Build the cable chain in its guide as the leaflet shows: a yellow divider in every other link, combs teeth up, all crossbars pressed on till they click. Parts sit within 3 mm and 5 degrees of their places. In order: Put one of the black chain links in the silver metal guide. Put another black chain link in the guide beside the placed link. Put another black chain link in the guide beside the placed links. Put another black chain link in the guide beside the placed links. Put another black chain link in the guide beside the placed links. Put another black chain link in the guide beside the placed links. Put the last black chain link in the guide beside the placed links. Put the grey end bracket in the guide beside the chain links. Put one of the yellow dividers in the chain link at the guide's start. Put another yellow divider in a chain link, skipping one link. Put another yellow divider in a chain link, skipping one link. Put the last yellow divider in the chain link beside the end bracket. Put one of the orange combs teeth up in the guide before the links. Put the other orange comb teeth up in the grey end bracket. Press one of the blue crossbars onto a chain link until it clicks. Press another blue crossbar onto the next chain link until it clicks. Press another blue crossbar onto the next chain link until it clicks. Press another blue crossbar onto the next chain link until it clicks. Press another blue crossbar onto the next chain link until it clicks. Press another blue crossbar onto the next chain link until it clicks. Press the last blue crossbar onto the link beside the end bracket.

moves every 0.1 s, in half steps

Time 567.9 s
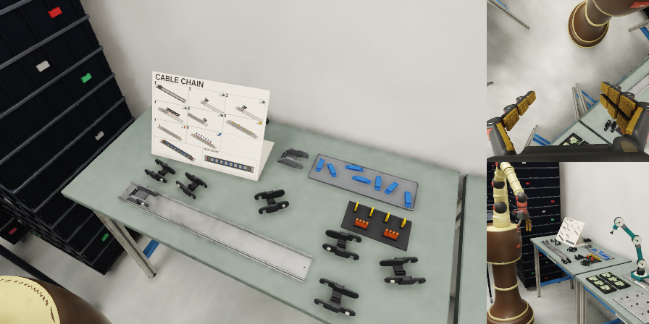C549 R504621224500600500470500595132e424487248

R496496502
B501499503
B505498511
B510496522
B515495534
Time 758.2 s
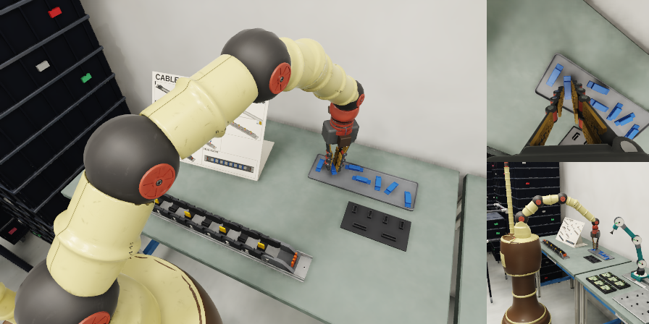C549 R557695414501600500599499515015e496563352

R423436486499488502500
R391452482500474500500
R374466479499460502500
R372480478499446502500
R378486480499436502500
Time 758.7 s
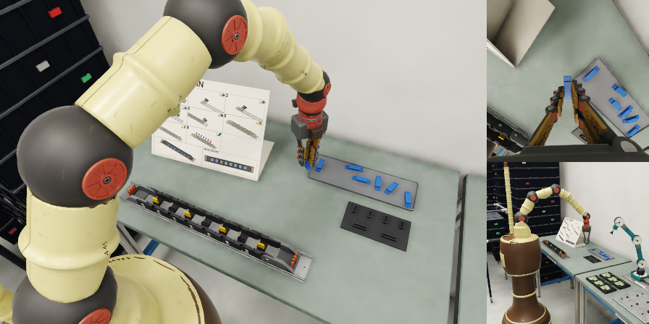C549 R531684410501600501591498541015e480544347

R383492480498432503500
R384492479498430503500
R385494480499430502500
R385494480499430502500
R387494478499430502500
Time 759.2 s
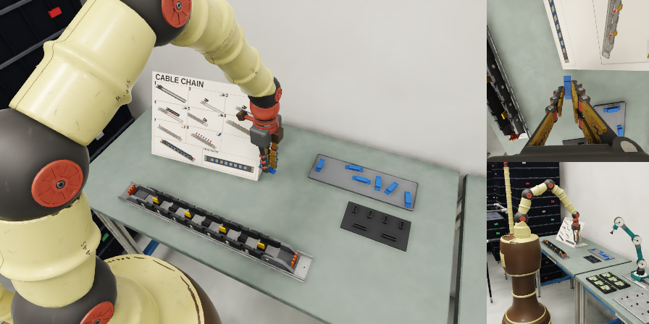C549 R500682404501600500550499587015e464533344

R387492478500432503500
R387494478500432503500
R387492481499430502500
R387494481499430502500
R387494478499430502500
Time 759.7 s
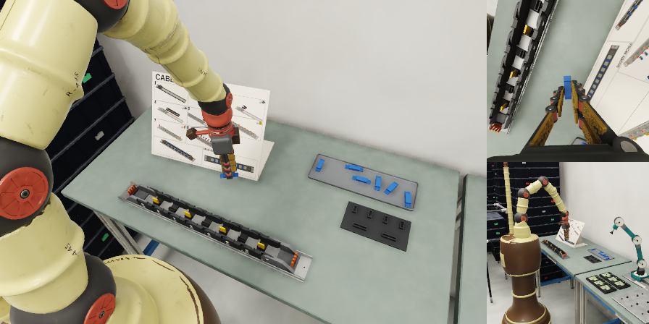C549 R471681399501600501490499599015e449527340

R387494478500430503500
R387492478499430502500
R388494480499432502500
R387496481499432502500
R381500479499434504500
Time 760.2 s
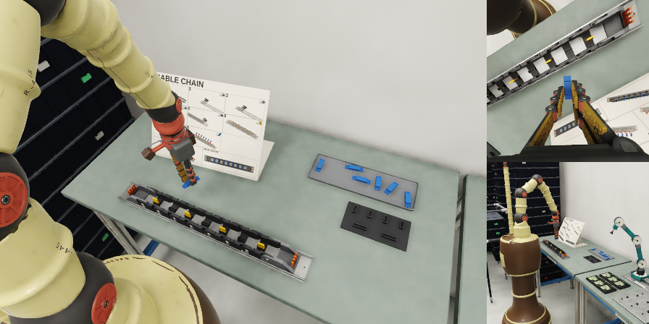C549 R441680393502600501433501575015e434523336

R377502478499438504500
R385510480500454503500
R401518482500470503500
R432528487500482503500
R462534494
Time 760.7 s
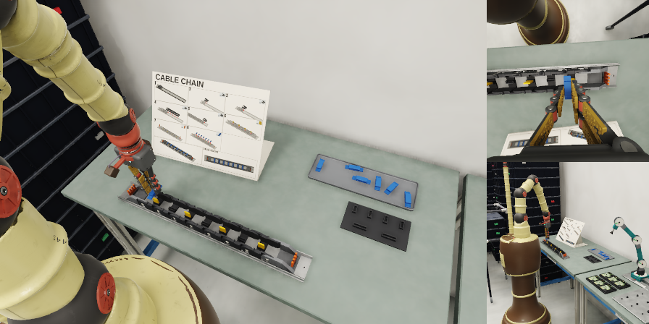C549 R414684389501600501411501545015e421524336

R485530497
R497518498500500503500
R500506497
hold
hold
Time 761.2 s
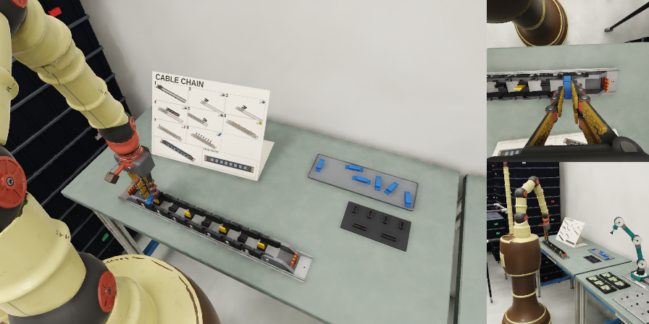C549 R412689388500600501410499544015e420527339

hold
hold
hold
R504498498
R505498496
hold
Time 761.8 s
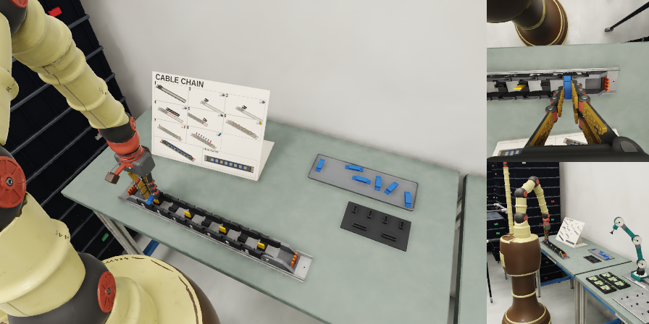C549 R413690388500600501410499544015e420527340

hold
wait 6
R501496498
R500496500500498500500
R502498501
R501500498
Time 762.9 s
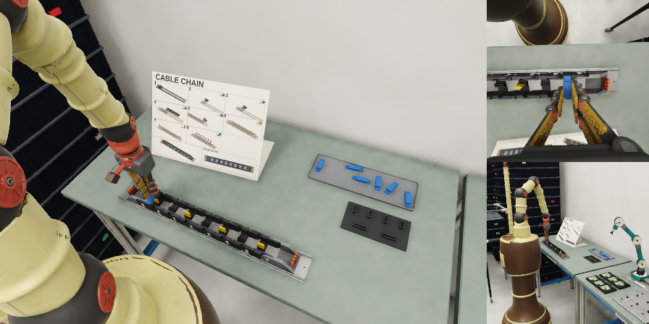C549 R413690389500600501410499544015e420527340

R501502498
R500506497
R501508498
R502508497
R502508497
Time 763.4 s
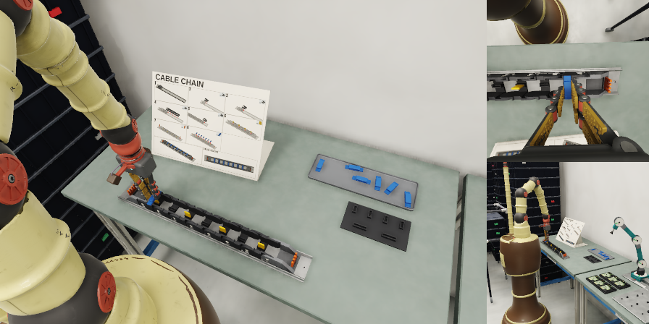C549 R413692389500600501410499544015e420529341

R501510496
R501514496
R501498498
R501496498
hold
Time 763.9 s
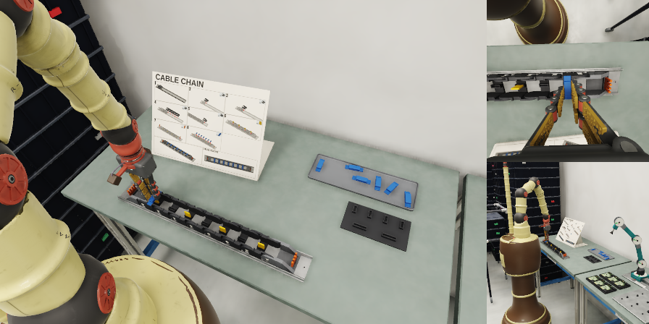C549 R413692389499600500410499544015e420529342

hold
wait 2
R501496498500500500510
R502496497501500498509
hold
hold
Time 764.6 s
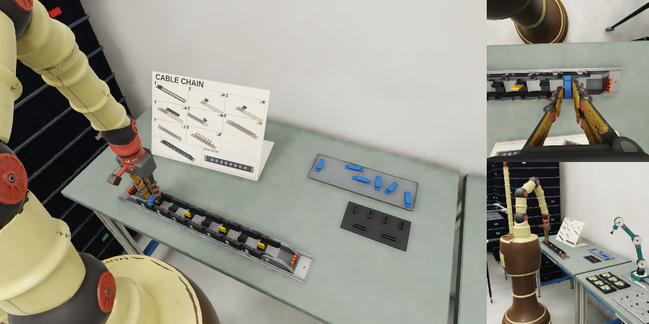C549 R413692389500600501410500544024e420529341

hold
hold
hold
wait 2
R502470497
R510444497500500500504
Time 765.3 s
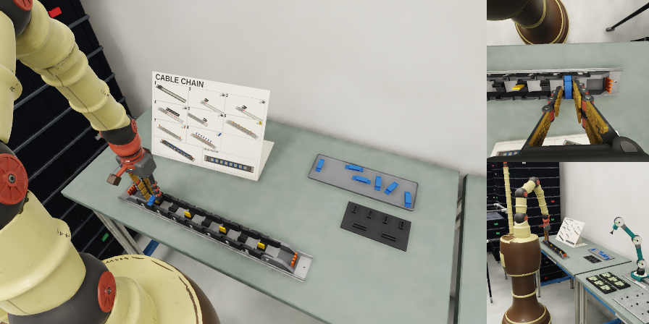C549 R413690389500600501410500544024e420527340

R545442503
R586464504
R620482509
R634490510
R640490506
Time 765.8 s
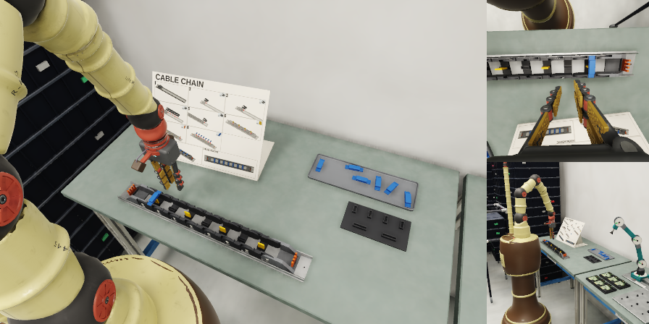C549 R435682391499600501410499544028e432523336

R638488502
R637488507
R638492515
R638496525
R637500529
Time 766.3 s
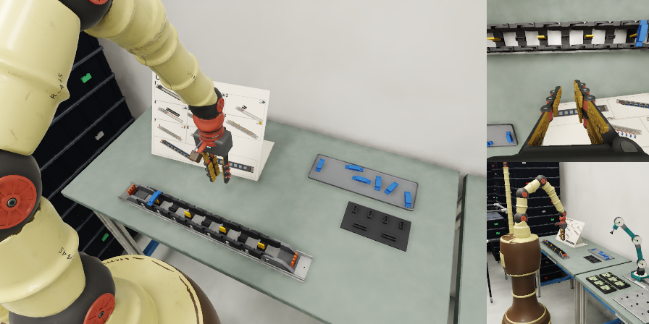C549 R471680396499600501410498543028e450525337

R637502534
R634502534
R634502537
R633504539
R632506540
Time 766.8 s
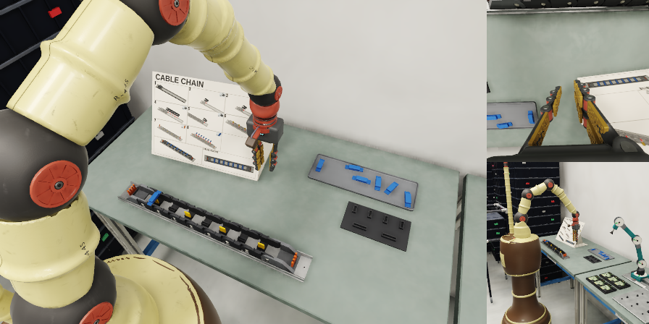C549 R505681406499600501410499544028e468535344

R632508540
R633510541501500498500
R630516539
R617522534
R597526530
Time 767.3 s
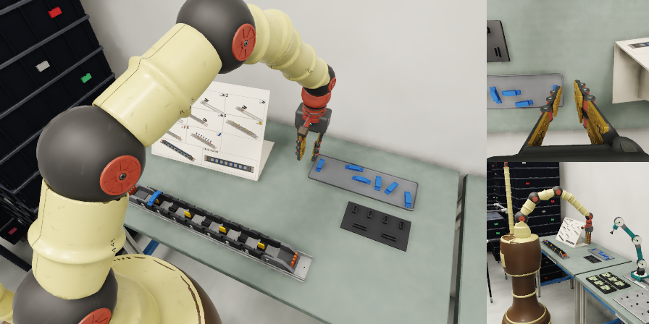C549 R539685417498600501410498543028e486551352

R566532522
R539536511
R514530505
R502518501
hold
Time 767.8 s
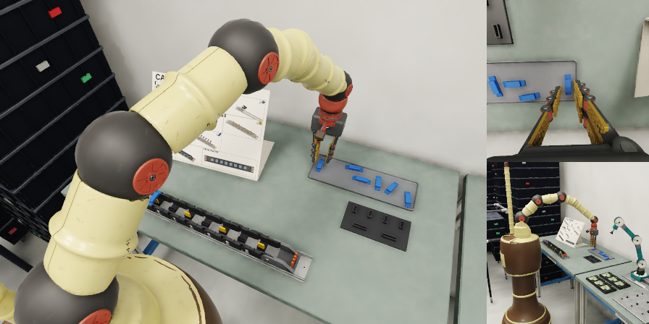C549 R549693421499600501410499543028e493562355

R497500498
R498498499
hold
hold
hold
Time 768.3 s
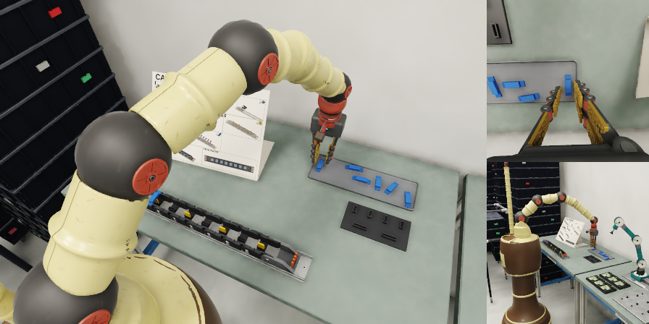C549 R549694421499600501410499543028e493562355

R496496499
R494494498
hold
hold
hold
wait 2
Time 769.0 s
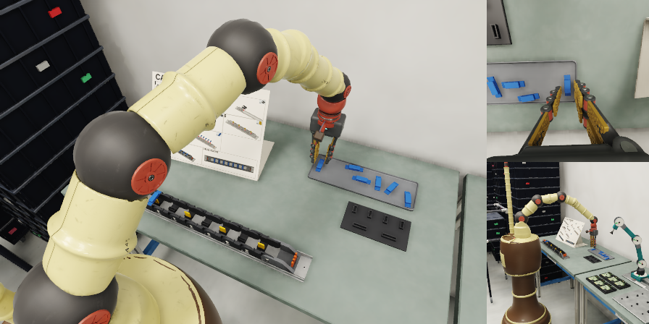C549 R548694421499600501410499543028e492562355

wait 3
R499514502
R499528504500498500500
R500532503
R500518503
hold
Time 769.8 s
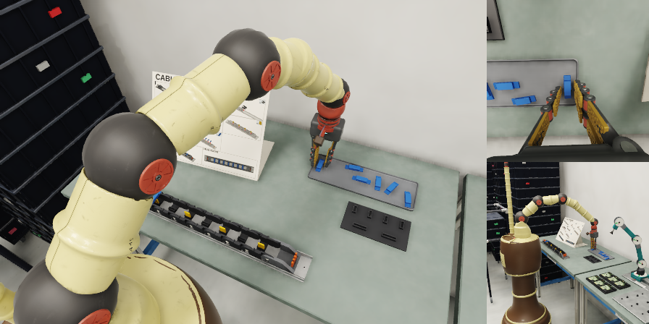C549 R549700422499600501410499543028e494566357

hold
R497500498500500500479
hold
hold
hold
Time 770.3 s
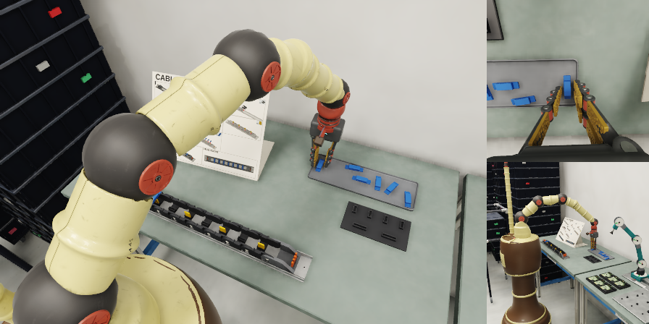C549 R549700422499600501410498543026e494567357

hold
hold
hold
hold
hold
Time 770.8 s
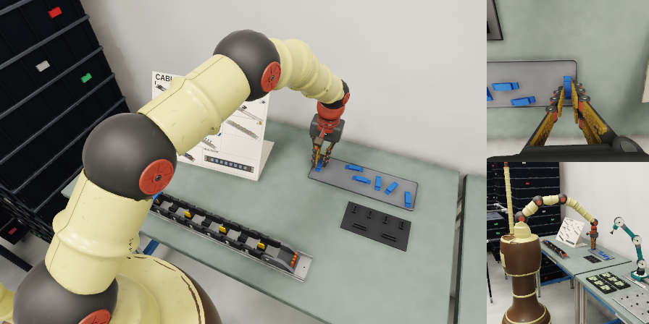C549 R549700422499600501410499543015e494567357

hold
R497470498
R492444494
R467428488
R432436474
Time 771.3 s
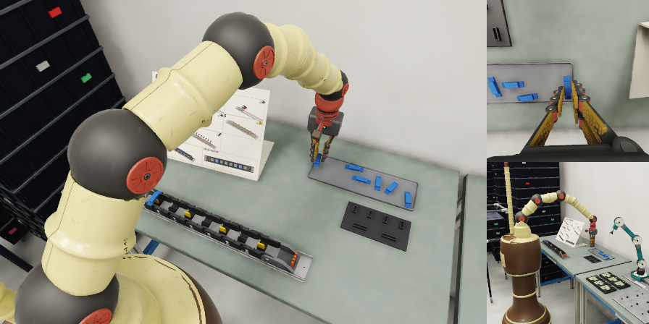C549 R545690420499600502410499543015e491559354

R401452466
R384468459
R376484456
R376490456
R376494456
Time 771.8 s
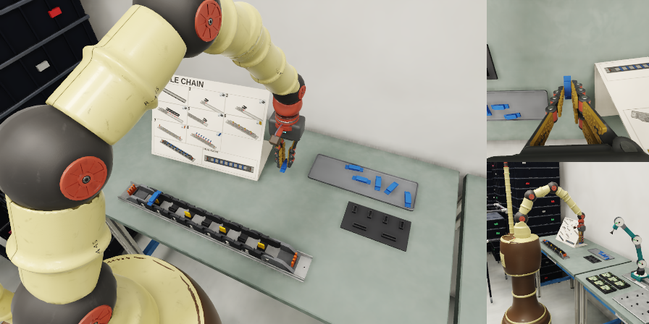C549 R515684409500600502410500543015e474540347

R378496457499502502500
R375496457
R375494457
R377492458
R375492460
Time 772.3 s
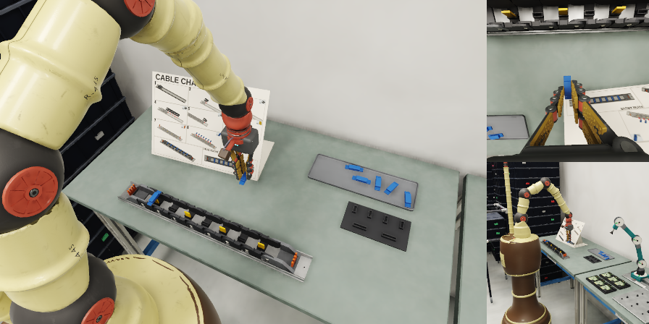C549 R482683398501600501410500544015e457530341

R374490462
R376488466499502502500
R376486466
R376486466
R375488467
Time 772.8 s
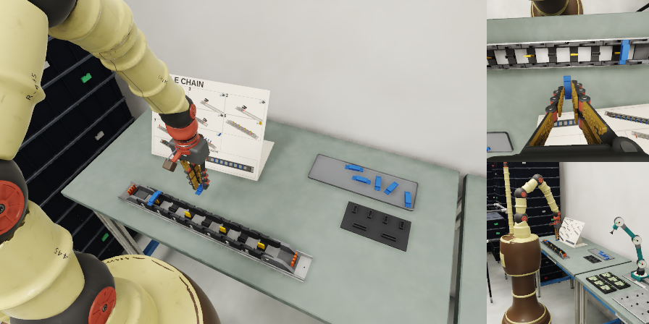C549 R450680388502600501410501544015e440522334

R378492467499500504500
R390504471
R408518477
R440532483
R472538491
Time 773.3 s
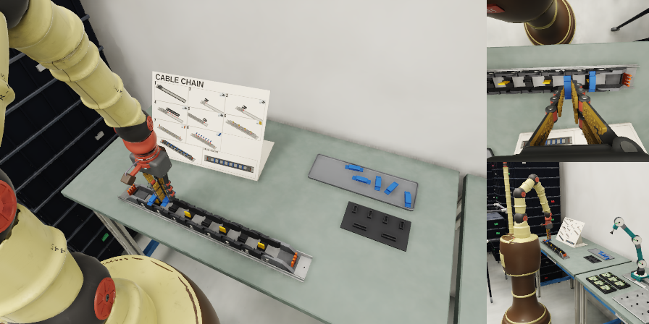C549 R427685382501600500410501544015e428522332

R492532497500502503500
R498520499
hold
hold
hold
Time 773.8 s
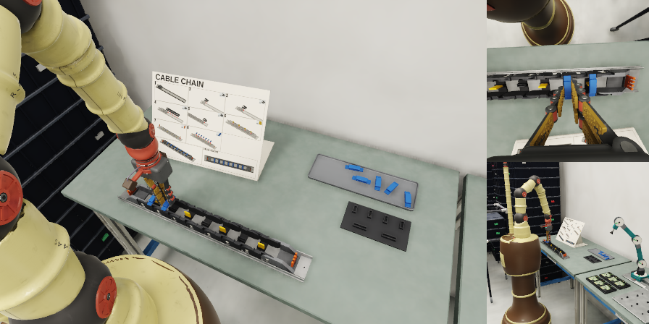C549 R426689382500600500411500545015e427525336

hold
R501498498
hold
R502498497
R505498496
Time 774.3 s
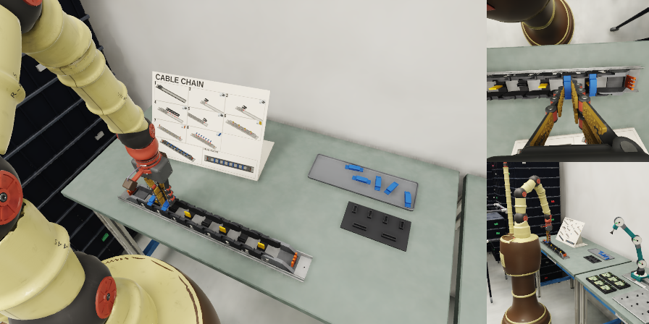C549 R426689382500600500411500545015e427525336

hold
hold
hold
hold
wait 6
R501500498502498501500
